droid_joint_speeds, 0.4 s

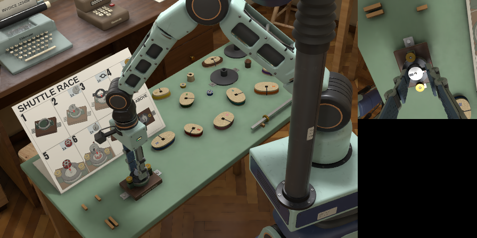R joints -52 42 8 100 -9 38 -46, 294 434 69, 0 0 -100, 93 37 0, 36. Torso joints 405. Base. Camera -658 535 1042, 74 -19 -65, -33 -94 -10

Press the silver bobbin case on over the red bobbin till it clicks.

[-0.01, 0.05, -0.01, -0.02, -0.01, -0.03, 0.01, 0.80, -0.001, 0.000, 0.000, 0.000]
